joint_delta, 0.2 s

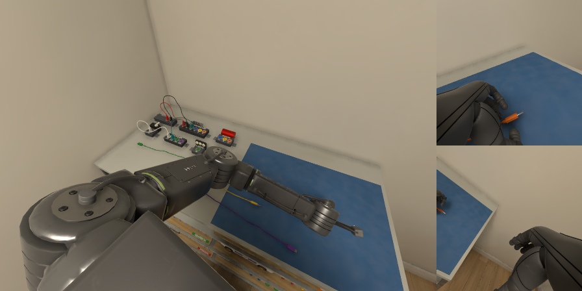R joints 117 113 -93 133 85 -79 20, 344 -420 309, 0 0 -100, 100 1 0, 81, tips 13 -10 103, 18 89 104, 3 90 105, -11 90 102, -24 88 86. L joints 60 6 -94 85 17 -64 114, 513 -137 40, 8 -43 -90, -99 -17 0, 20, tips 13 -17 91, 14 -62 91, 5 -37 62, -8 -33 56, -18 -33 50. Torso joints 801. Base. Head 37 46. Camera 118 45 622, 56 42 -72, 60 -80 0

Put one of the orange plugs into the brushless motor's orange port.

Rt500500500i500500500r500500500 L499498499489499506502499t500499500i500501500m500500500r500500500l501500500 B500500500
